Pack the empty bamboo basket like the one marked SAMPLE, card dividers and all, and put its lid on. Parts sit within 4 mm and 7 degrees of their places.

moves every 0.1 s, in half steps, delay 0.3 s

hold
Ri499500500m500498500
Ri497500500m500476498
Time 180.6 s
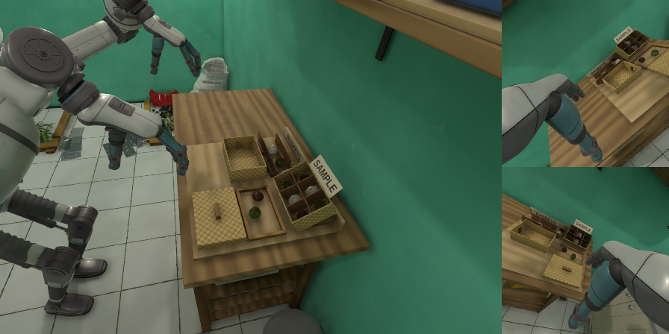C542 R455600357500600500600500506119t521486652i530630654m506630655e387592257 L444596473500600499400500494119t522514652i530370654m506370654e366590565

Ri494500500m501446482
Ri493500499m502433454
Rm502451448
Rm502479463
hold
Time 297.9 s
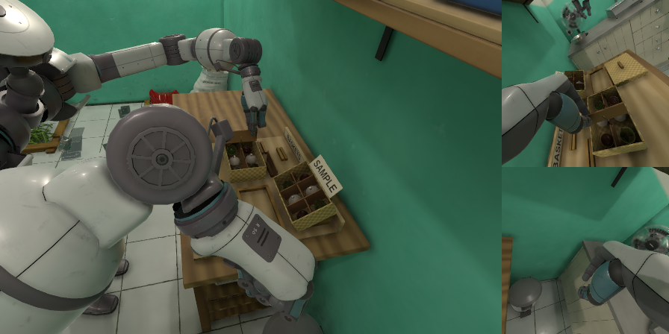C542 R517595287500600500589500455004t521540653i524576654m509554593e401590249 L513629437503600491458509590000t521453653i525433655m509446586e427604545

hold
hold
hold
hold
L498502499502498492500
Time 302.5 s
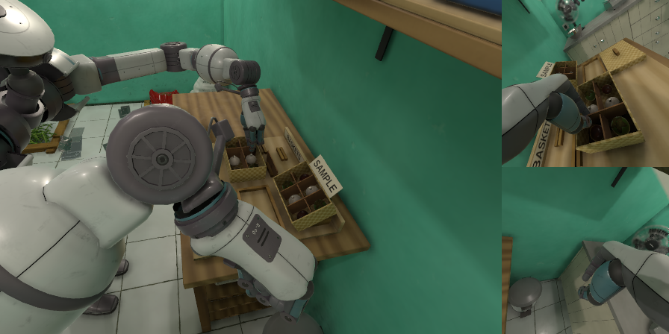C542 R517595287500600500589500455004t521540653i524576654m509554593e401590249 L513646437503600492458509591000t521453653i525433655m509446586e426612546

Lt500501500i500499500
Lt500502500i500498500
Lt500505500i499495500
Li499494500m500500503
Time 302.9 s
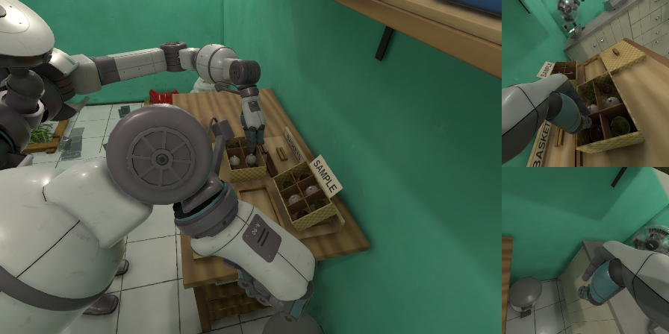C542 R517595287500600500589500455004t521540653i524576654m509554593e401590249 L513646437503600492458509591000t521454653i525432655m509446586e426612546

Lm500500505
Lm500501504
Lm500500503
Lm500499502
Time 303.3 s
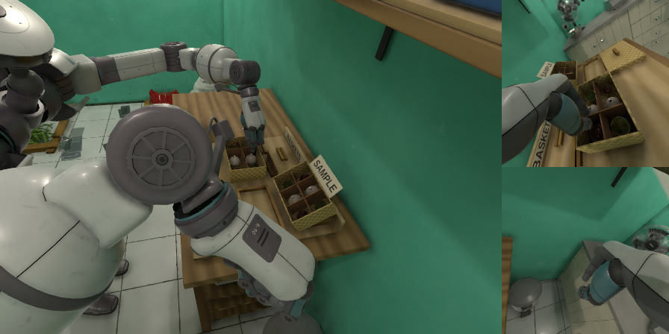C542 R517595287500600500589500455004t521540653i524576654m509554593e401590249 L513646437503600492458509591001t521458653i524427655m509446588e426612546

L500498500
L500492500
L502478499
L505462497e505478495
L515452490e517474484
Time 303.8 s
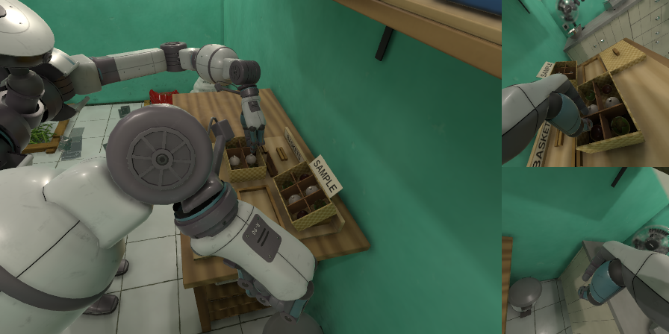C542 R517595287500600500589500455004t521540653i524576654m509554593e401590249 L513645437503600492458509591003t521459653i524425655m509446592e426612546

L533450480e529476469
L540460474e533480464
L537474477e528484468
L525488486
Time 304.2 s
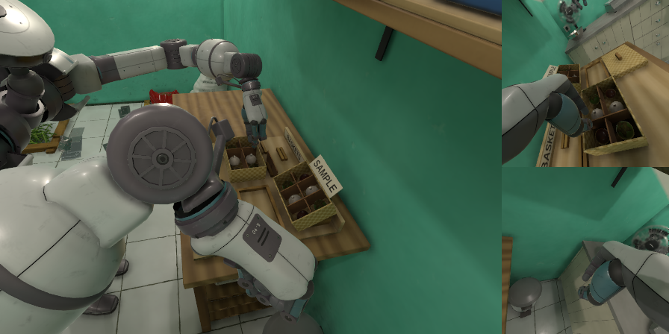C542 R517595287500600500589500455004t521540653i524576654m509554593e401590249 L516637435503600492458509591003t521459653i524425655m509445593e430607543

hold
L502498501
hold
hold
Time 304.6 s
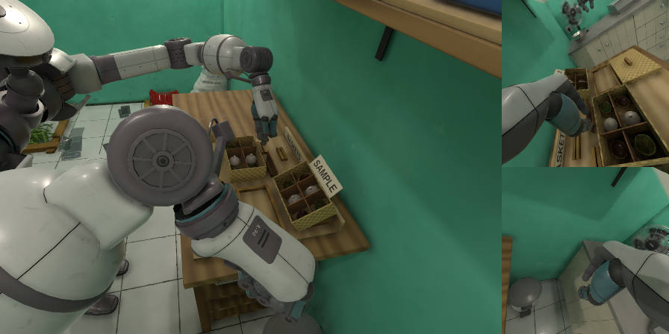C542 R517595287500600500589500455004t521540653i524576654m509554593e401590249 L523632431503600492459508591003t521459653i524425655m509445593e434605538

hold
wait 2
L500500500500494500500t500498500i500502500
L503500497502486501500t501497499i501504499
L505502495506472502500t501495499i501506498m500500496
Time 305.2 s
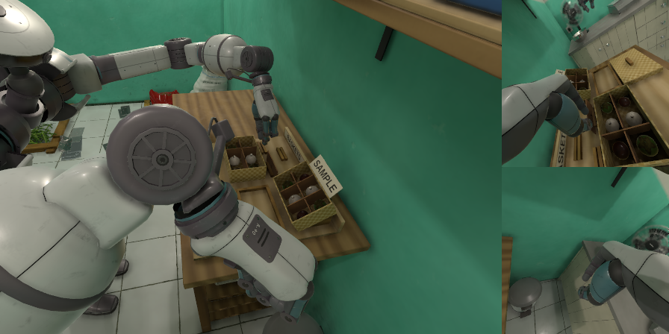C542 R517595287500600500589500455004t521540653i524576654m509554593e401590249 L523632431503600492459509591003t521459653i524425655m509445593e434605538

L507502491508460502500t500499500i500501500m500500501
L509502490507450504500m500500501e502458494
L511502491509444505500
L513502491511440505500i500499500
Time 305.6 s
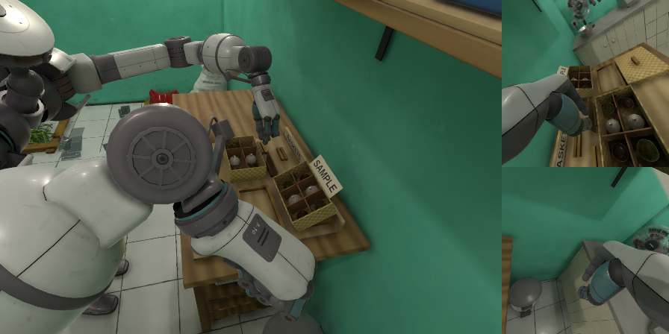C542 R517595287500600500589500455004t521540653i524576654m509554593e401590249 L523633431503600495445505583000t522455652i525430654m509445591e434602538

L511506489509438507500
L513504489508438508500
L515502490508440508500e527464454
L515504492507440510500e529466448
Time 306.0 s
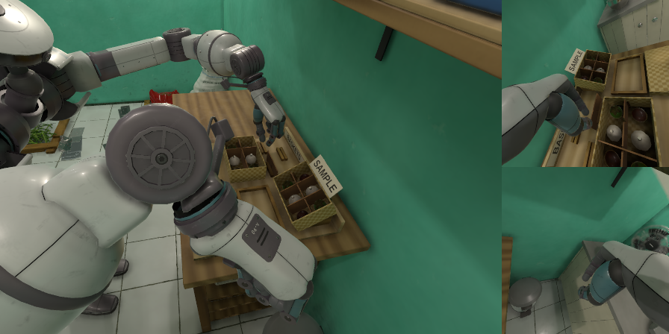C542 R517595287500600500589500455004t521540653i524576654m509554593e400590249 L526633429499600502416498554000t521456653i524428655m509445593e437593533

L513504491506440510500e530470444
L513500491504440509500e528474445
L510506493503442511500e528484445
L512504493503446511500e523486446
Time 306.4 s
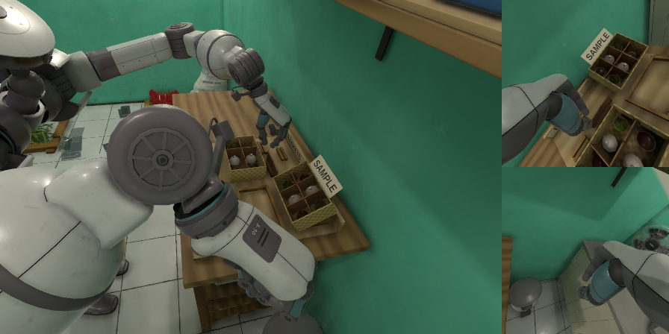C542 R517595287500600500589500455004t521540653i524576654m509554593e401590249 L528634427489599503401489511000t521456653i524427655m509445593e443586523

L510504494502454509500e521490454
L507502496500468506500e513492468
L504500499501480504500
L500500500
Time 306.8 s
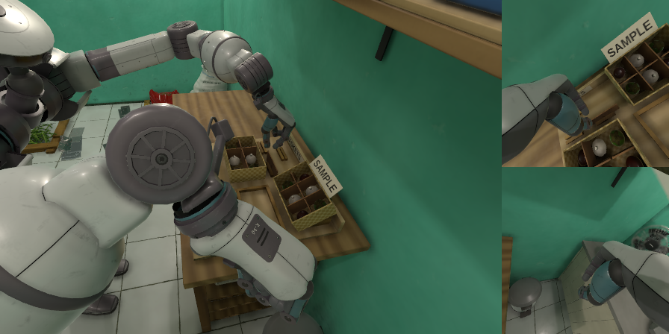C542 R517595287500600500589500455004t521540653i524576654m509554593e401590249 L530635425481598498406481470000t521456653i524427655m509445593e448584512

hold
hold
hold
hold
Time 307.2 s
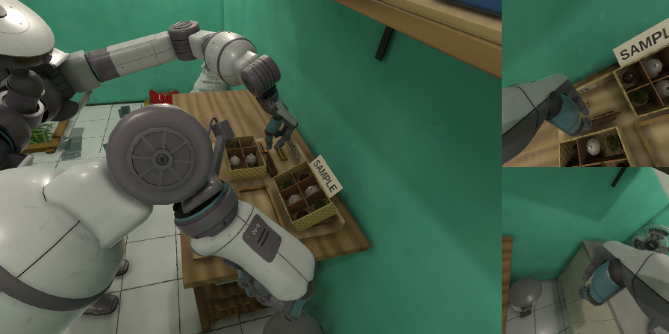C542 R517595287500600500589500455004t521540653i524576654m509554593e401590249 L531635425478598495411479459000t521456653i524427655m509445593e449583510

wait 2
L500508500
L500520500
L500534500
L500544500
L500544500
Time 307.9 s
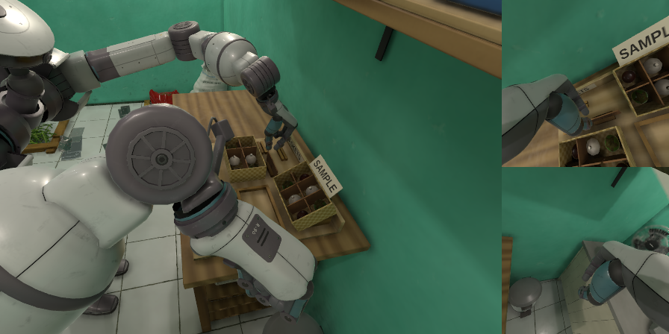C542 R517595287500600500589500455004t521540653i524576654m509554593e401590249 L531637425478598496411479459000t521456653i524427655m509445593e449584510

L500538500
L498524499
L498512499
L500504500
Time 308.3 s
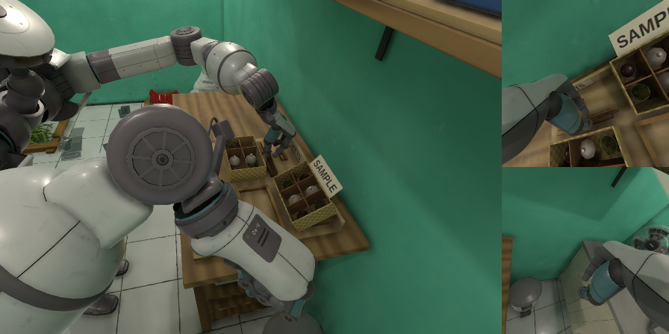C542 R517595287500600500589500455004t521540653i524576654m509554593e401590249 L531646425478598496411479459000t521456653i524427655m509445593e450589510

hold
hold
hold
Lt500497500i500503500
Lt500496500i501505500
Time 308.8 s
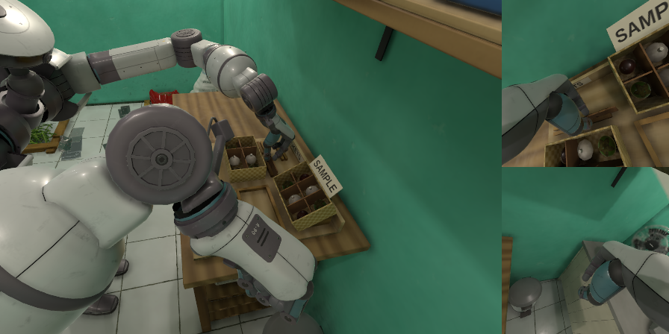C542 R517595287500600500589500455004t521540653i524576654m509554593e401590249 L531647425478598496411479459000t521456653i524427655m509445593e450590511

Lt500496500
Lt500496500i501505500
L500496500t500499500i500502500
L500490500t500499499i500503499m500500498
L500478500m500500497e499484498
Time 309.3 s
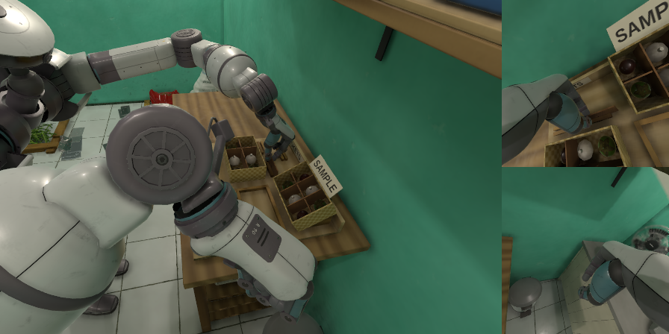C542 R517595287500600500589500455004t521540653i524576654m509554593e401590249 L531647425478598496411479459000t522453653i525431656m509445593e450590511

L500464500t500498499i500502499m500500497e496478499
L498450499500498500500i500501499m500500497e497472495
L498444499e499472496
L496448499501494498500e498474493
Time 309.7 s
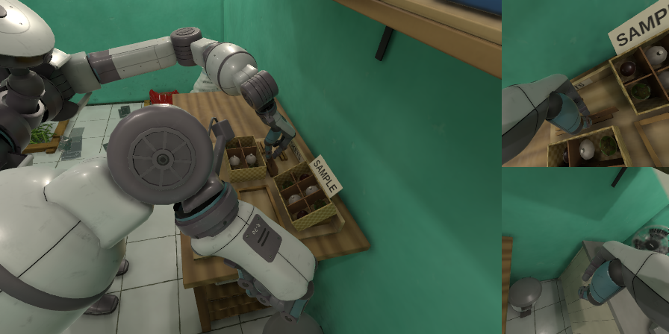C542 R517595287500600500589500455004t521540653i524576654m509554593e401590249 L531643425479598496411479459000t521453653i525433655m509445590e449587510

L490456497501484496500e498474491
L480466497502470494500e499474489
L470478496504456493500e502480484
L464484494507446491500e503472476
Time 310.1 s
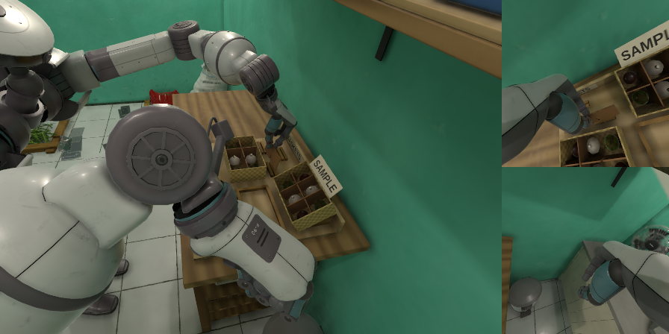C542 R517595287500600500589500455004t521540653i524576654m509554593e401590249 L530632425480598494414480453000t521453653i525432655m509445588e449581509

L461492491509440490500e500448463
L461494489509438490500e495424451
L461490489510438493500e493420442
L459490491512438495500e494426434
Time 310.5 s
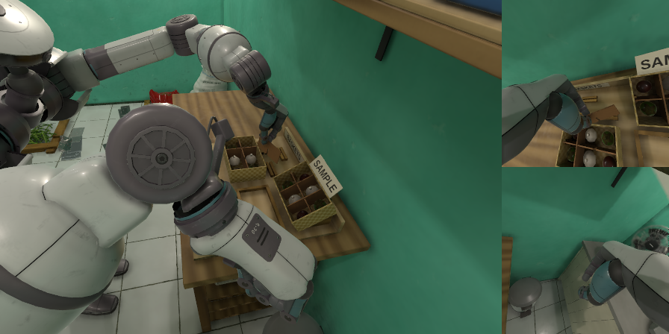C542 R517595287500600500589500455004t521540653i524576654m509554593e401590249 L523629423490599492436487424000t521453653i525432655m509445588e449574505

L461492491512438495500e491428427
L463492492514438496500e487426420
L463492490513438497500e494450426
L461490489513438499500e505482439
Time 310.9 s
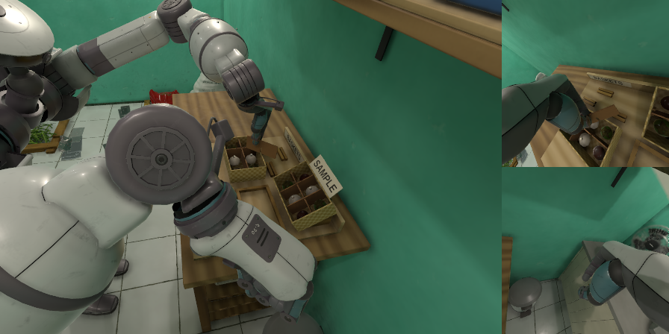C542 R517595287500600500589500455004t521540653i524576654m509554593e401590249 L515627422498600496476496403000t521453653i525432655m509445588e447558492

L463494490512440501500e506490441
L471500492512448503500e496476439
L477502494510460503500e493476450
L485506496506474502500e497486466
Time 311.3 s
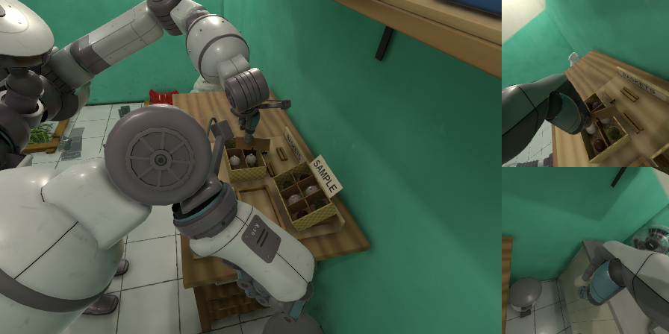C542 R517595287500600500589500455004t521540653i524576654m509554593e401590249 L507625420500600505522504402000t521453653i525432655m509445588e446551479

L492510498503488503500
L498512499501496502500
L502512501
L502508501
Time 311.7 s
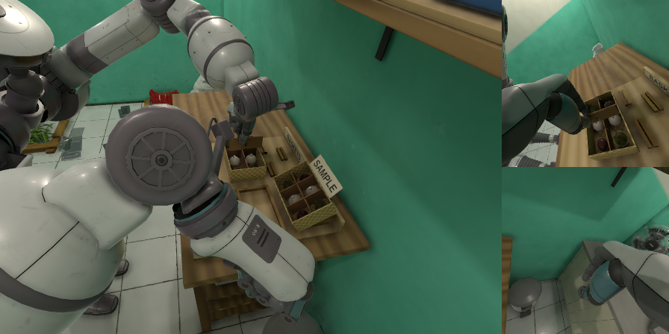C542 R517595287500600500589500455004t521540653i524576654m509554593e401590249 L503626419497600509541509409000t521453653i525432655m509445588e445547471

L500506500
hold
hold
hold
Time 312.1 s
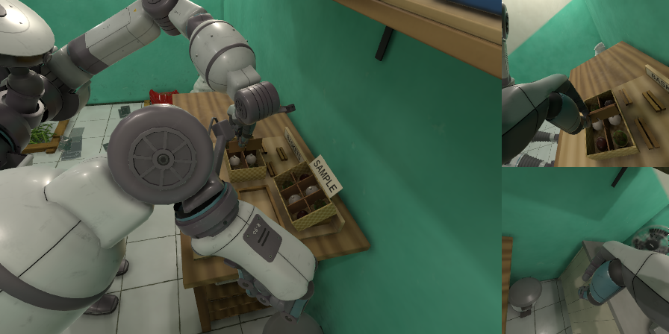C542 R517595287500600500589500455004t521540653i524576654m509554593e401590249 L503628419497600509542510410000t521453653i525432655m509445588e446549471

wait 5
L500508500491502504500
L500514500483504508500
L503516503487504511500
L504512501493502509500
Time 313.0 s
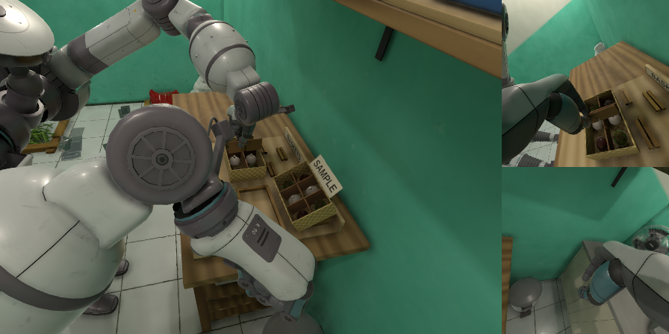C542 R517595287500600500589500455004t521540653i524576654m509554593e401590249 L503629419496600507541508409000t521453653i525432655m509445588e446549472

L502512499498500506500
L502510499499500504500
L502510501
L501508502501500498500
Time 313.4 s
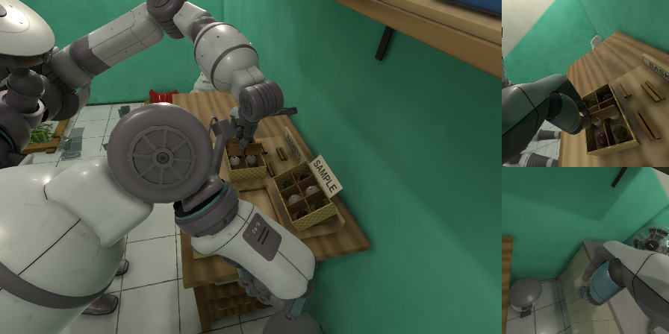C542 R517595287500600500589500455004t521540653i524576654m509554593e401590249 L503632419490599501539505408000t521453653i525432655m509445588e448553475

L499508502502500494500
L498506499502500494500
L497506497502500494500
L497508497502500492500
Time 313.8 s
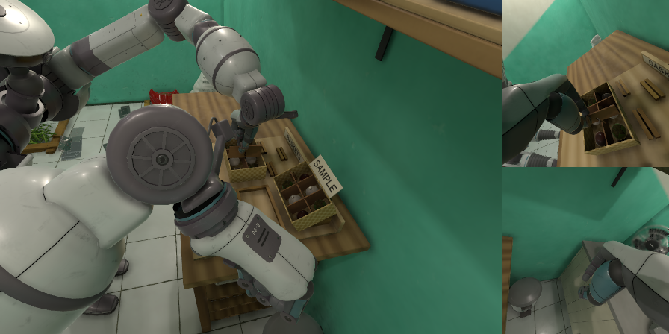C542 R517595287500600500589500455004t521540653i524576654m509554593e401590249 L504634419491600501539505408000t521453653i525432655m509445588e448553475

L496510499503500490500
L494510500501500490500
hold
L498500499501500498500
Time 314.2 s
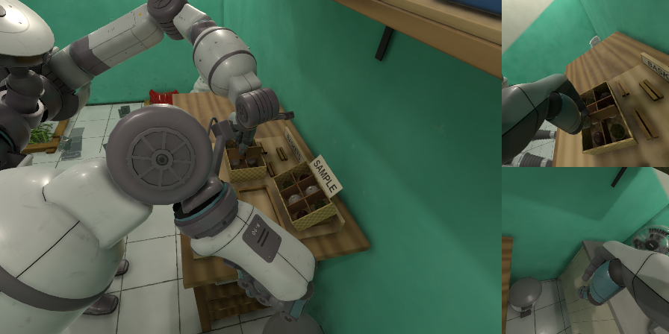C542 R517595287500600500589500455004t521540653i524576654m509554593e401590249 L503636419497600503539504408000t521453653i525432655m509445588e448552475

hold
hold
hold
hold
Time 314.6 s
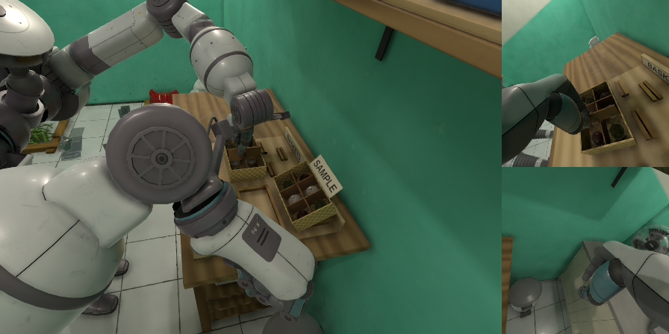C542 R517595287500600500589500455004t521540653i524576654m509554593e401590249 L503636419499600503539503408000t521453653i525432655m509445588e447552476

hold
L500504500e497494495
L500506500e497494495
L500510500e502504499
L500512500
L500516500
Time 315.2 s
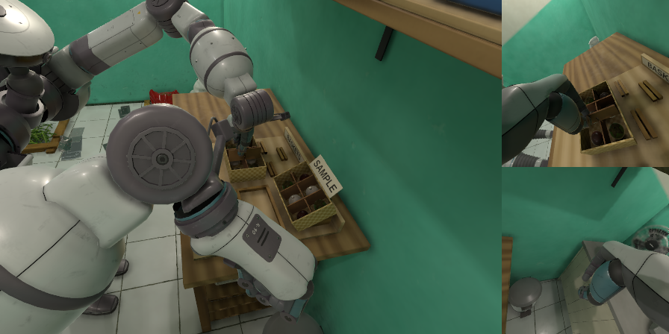C542 R517595287500600500589500455004t521540653i524576654m509554593e401590249 L503637419499600503539503408000t521453653i525432655m509445588e447551475

L500518500
L500522500
L500524500
L500526500500502500500
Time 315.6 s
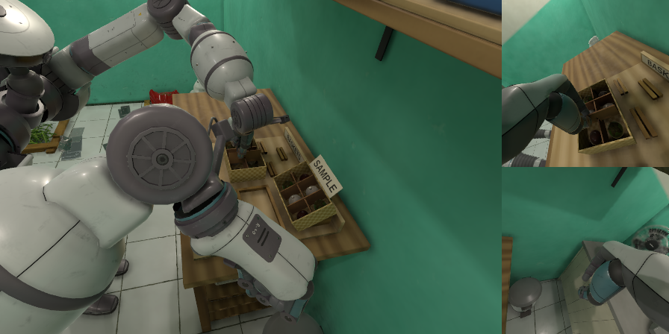C542 R517595287500600500589500455004t521540653i524576654m509554593e401590249 L503640419499600503539503408000t521453653i525432655m509445588e448553475

L500524500
L500516500
L500508500
hold
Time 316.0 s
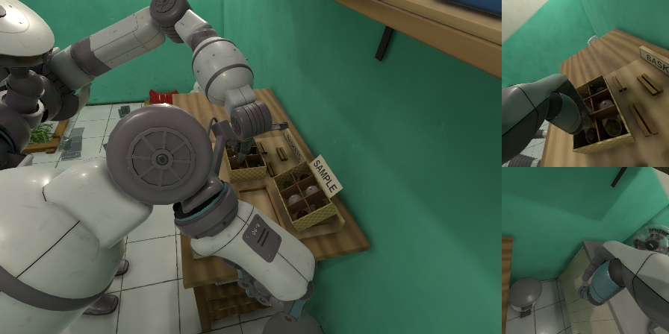C542 R517595287500600500589500455004t521540653i524576654m509554593e401590249 L503645419499600503538503408000t521453653i525432655m509445588e449556475

hold
hold
hold
hold
Li500501500
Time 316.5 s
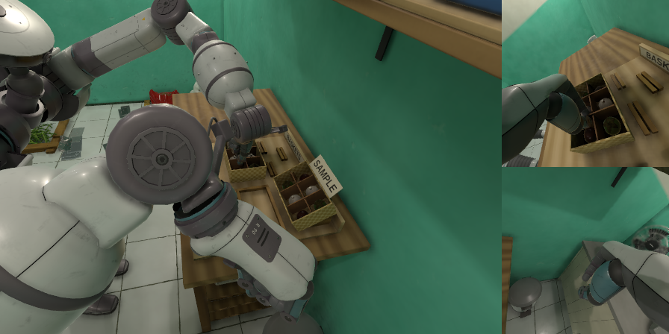C542 R517595287500600500589500455004t521540653i524576654m509554593e401590249 L503646419499600503539503408000t521453653i525432655m509445588e450556475

Lt500499500i500501500
Lt500501500i500499500
hold
Lt500502500i500498500
Lt500502500
Lt500504500i499496500m500500501
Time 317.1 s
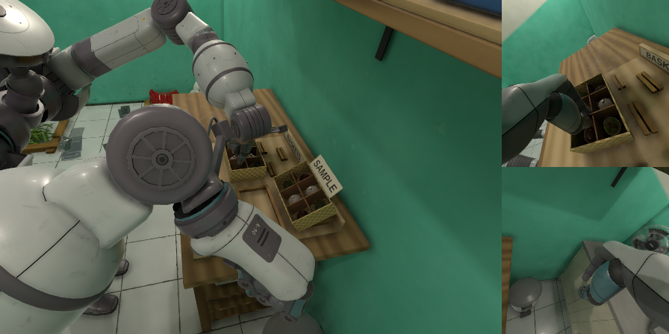C542 R517595287500600500589500455004t521540653i524576654m509554593e401590249 L503646419499600503539503408000t521453653i524431655m509445588e450556475

Lt500504500i499496500m500500503
Lm500500504
Li500498500
L500498500m500500502
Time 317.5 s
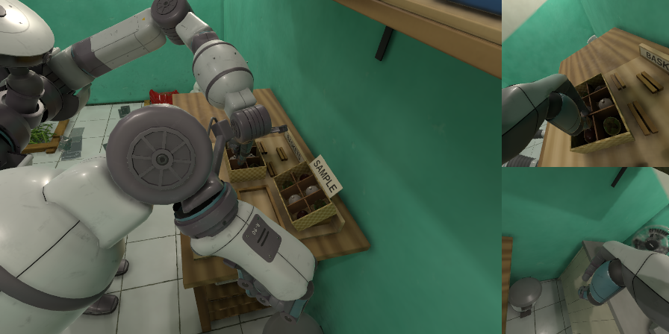C542 R517595287500600500589500455004t521540653i524576654m509554593e401590249 L503646419499600503539503408000t521456653i524428655m509445589e450556475

L500492500
L500482500
L498468499e488476499
L488456497e485470500
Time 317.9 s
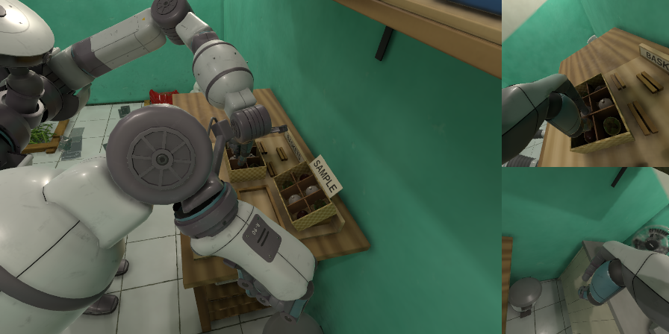C542 R517595287500600500589500455004t521540653i524576654m509554593e401590249 L503646419499600503539503408002t521458653i524426655m509445592e450556475

L473448492e479460502
L467456493e476456497
L471468494e475456491
L481484495e484470491
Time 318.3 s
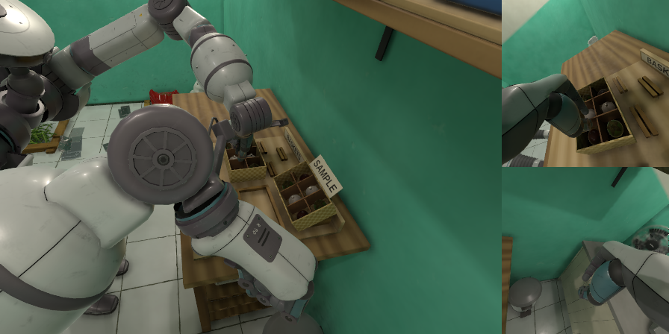C542 R517595287500600500589500455004t521540653i524576654m509554593e401590249 L501639418499600503539503408002t521458653i524425655m509445593e446550475

L490494497
hold
hold
hold
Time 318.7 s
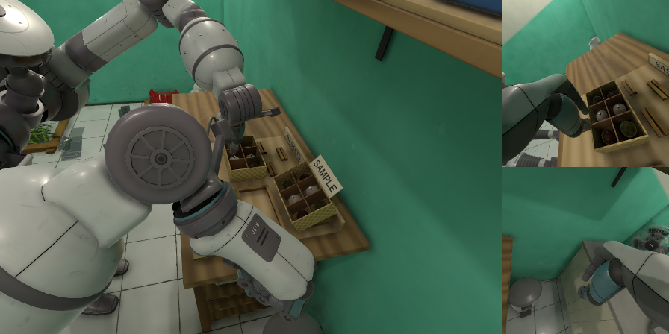C542 R517595287500600500589500455004t521540653i524576654m509554593e401590249 L495633417500600503538503408002t521458653i524425655m509445593e443543474

hold
hold
hold
hold
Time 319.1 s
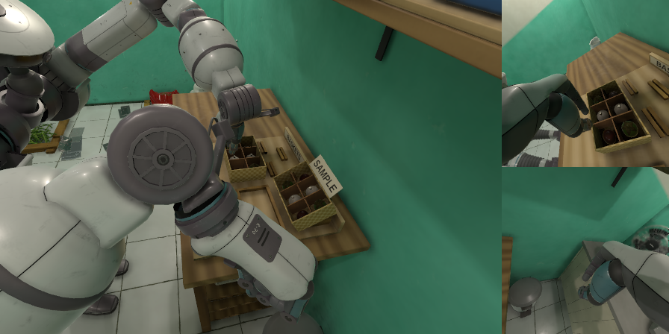C542 R517595287500600500589500455004t521540653i524576654m509554593e401590249 L495633417499600503539503408002t521458653i524425655m509445593e443543474

L500502492500506500500t500505500i499496500
L499502483500514500500t500508501i499492500
L496502468500528500500
L494502455500542500500
L491504443500552500500t500502500e494488469
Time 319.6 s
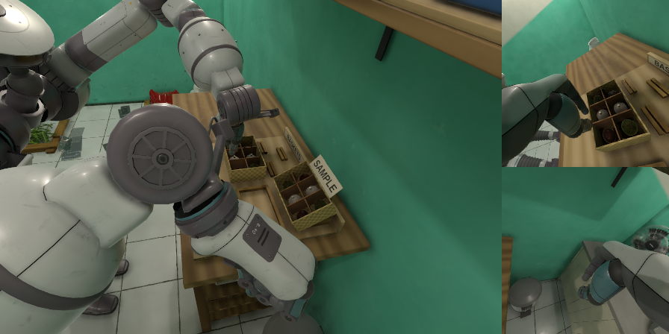C542 R517595287500600500589500455004t521540653i524576654m509554593e401590249 L495633415499600503534503406008t521462653i523422655m509445593e443543473

L491506437501558498500
L492506433502562499500
L492504433500562500500e512518493
L492506433500562500500e514522502
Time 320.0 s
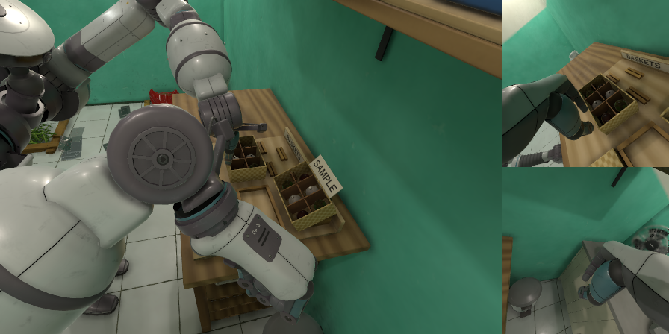C542 R517595287500600500589500455004t521540653i524576654m509554593e401590249 L494634404500600503498503400014t521466654i523418655m509445593e442542467

L493508436498562499500e510516501
L490506433498562499500e515526504
L490506433499562498500e516528509
L491508435499562498500e520536512
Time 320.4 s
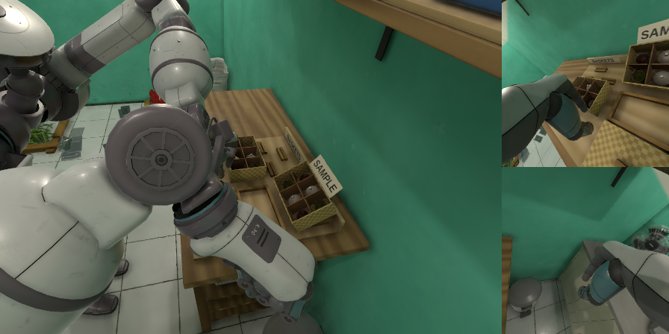C542 R517595287500600500589500455004t521540653i524576654m509554593e401590249 L492635389502600504453504412014t521466653i523418655m509445593e444545465

L493506436498560499500e520540516
L493506442498554499500e520542516
L493506450498546499500e522548519
L495504465498534499500e517538515
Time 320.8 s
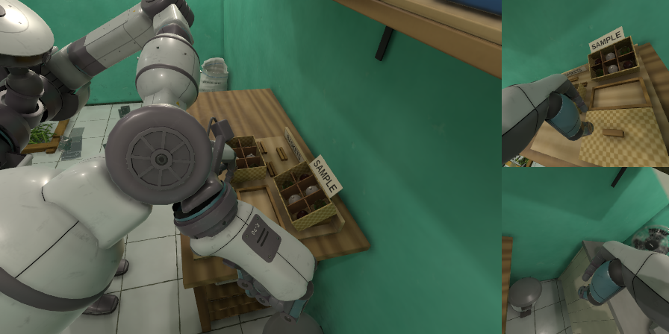C542 R517595287500600500589500455004t521540653i524576654m509554593e401590249 L490636375504600503419505442014t521466653i523418655m509445593e448552467

L500504479498522499500e509522511
L499502489
L499500498
hold
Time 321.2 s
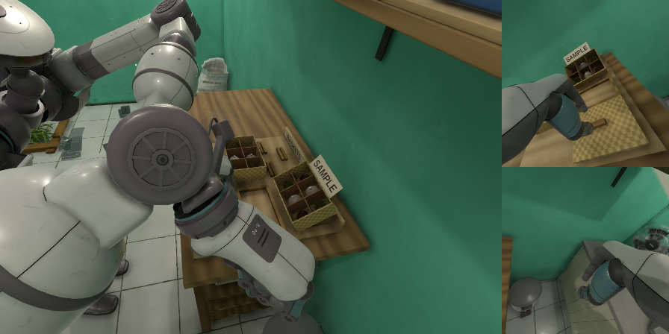C542 R517595287500600500589500455004t521540653i524576654m509554593e401590249 L489637367505600502406505466014t521466653i523418655m509445593e451559469

hold
hold
hold
hold
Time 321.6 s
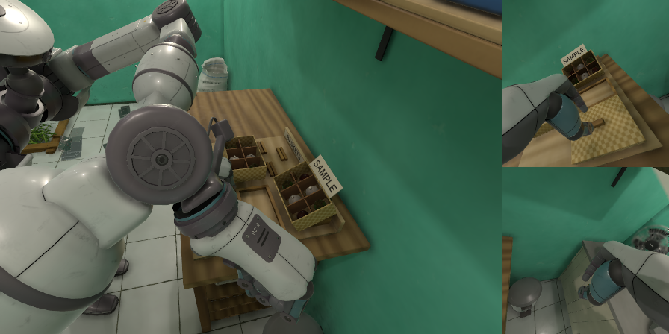C542 R517595287500600500589500455004t521540653i524576654m509554593e401590249 L489637366505600502406505466014t521466653i523418655m509445593e452559469

L500508500
L500520500
L502536501500502500500
L502546501
L501544502e507518498
L499536502e505514495
